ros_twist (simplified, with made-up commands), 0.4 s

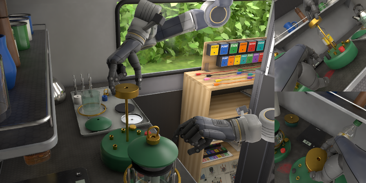R 568 -51 237, 1 31 -95, 100 -3 0, 41, tips 16 10 125, 16 87 126, 6 45 63, -10 43 56, -22 42 51. L 459 88 88, 52 -37 -77, -63 44 -64, 29, tips 15 -16 124, 15 -77 125, 6 -44 74, -10 -40 66, -21 -39 59. Base. Camera 858 524 503, -45 -80 -40, -87 50 0

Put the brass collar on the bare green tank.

right_twist: {linear: {x: 0.001, y: -0.001, z: -0.182}, angular: {x: 0.00, y: 0.00, z: 0.00}}
right_gripper: {position: 0.026}
right_thumb: {thumb_x: 0.000, thumb_y: 0.000, thumb_z: 0.000}
right_index: {index_x: 0.000, index_y: 0.000, index_z: 0.000}
right_middle: {middle_x: 0.000, middle_y: 0.000, middle_z: 0.000}
right_ring: {ring_x: 0.000, ring_y: 0.000, ring_z: 0.000}
right_little: {little_x: 0.000, little_y: 0.000, little_z: 0.000}
left_twist: {linear: {x: 0.000, y: -0.001, z: 0.000}, angular: {x: 0.00, y: 0.00, z: 0.00}}
left_gripper: {position: 0.029}
left_thumb: {thumb_x: 0.000, thumb_y: 0.000, thumb_z: 0.000}
left_index: {index_x: 0.000, index_y: 0.000, index_z: 0.000}
left_middle: {middle_x: 0.000, middle_y: 0.000, middle_z: 0.000}
left_ring: {ring_x: 0.000, ring_y: 0.000, ring_z: 0.000}
left_little: {little_x: 0.000, little_y: 0.000, little_z: 0.000}
cmd_vel: {linear: {x: 0.000, y: 0.000}, angular: {z: 0.000}}
